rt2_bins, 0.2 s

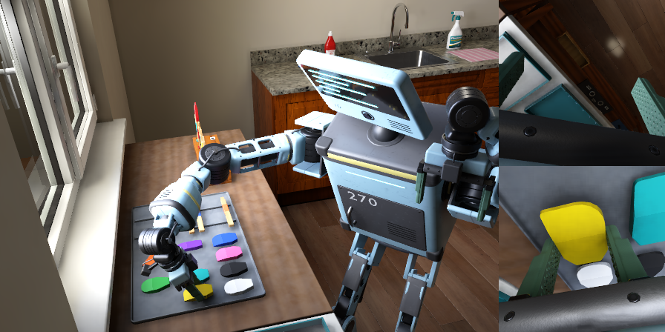R 576 -317 29, -32 25 -91, -63 -78 1, 47. L 354 238 385, 0 0 -100, 0 100 0, 110. Base. Camera 1191 403 903, -68 -56 -47, -61 79 -6

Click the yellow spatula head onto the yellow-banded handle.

0 119 113 145 138 115 122 168 128 128 128 128 128 128 0 128 128 128
